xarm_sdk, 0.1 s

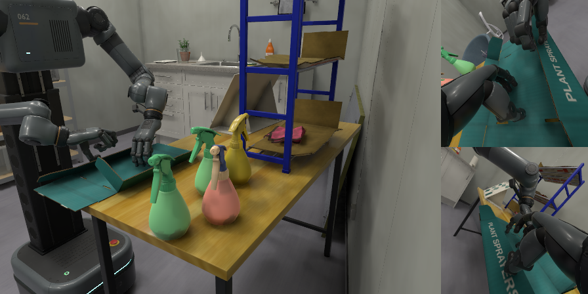R 397 -21 50, 26 47 -85, 43 73 53, 28, tips 18 16 107, 27 78 109, 6 44 75, -13 40 66. L 478 65 18, 1 0 -100, -34 94 0, 54, tips 17 -11 123, 27 -84 124, 6 -80 124, -16 -82 121. Base. Camera 1250 -613 413, -53 78 -34, 83 56 -1
right.set_servo_cartesian([397.2, -20.7, 49.8, 147.7, -0.6, 150.0])
right.set_gripper_position(247)
right.move_thumb(17.6, 16.4, 107.4)
right.move_index(26.8, 77.6, 109.3)
right.move_middle(5.6, 43.9, 75.4)
right.move_ring(-13.1, 39.9, 66.4)
left.set_servo_cartesian([477.6, 64.7, 18.4, -179.9, 0.7, -159.8])
left.set_gripper_position(478)
left.move_thumb(16.9, -11.3, 123.1)
left.move_index(26.9, -83.8, 124.2)
left.move_middle(5.6, -79.8, 124.0)
left.move_ring(-15.7, -81.7, 120.8)
base.move(0.0, 0.0, 0.0)

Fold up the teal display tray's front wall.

right.set_servo_cartesian([366.3, -23.2, 54.7, 147.7, -0.6, 150.5])
right.set_gripper_position(272)
right.move_thumb(13.6, 13.4, 108.4)
right.move_index(26.9, 78.1, 109.3)
right.move_middle(5.6, 44.1, 75.1)
right.move_ring(-13.2, 39.9, 66.5)
left.set_servo_cartesian([474.8, 68.1, -0.7, -180.4, 0.1, -160.2])
left.set_gripper_position(341)
left.move_thumb(16.6, -17.7, 123.3)
left.move_index(26.9, -79.9, 124.3)
left.move_middle(5.6, -79.8, 124.2)
left.move_ring(-15.8, -81.7, 120.8)
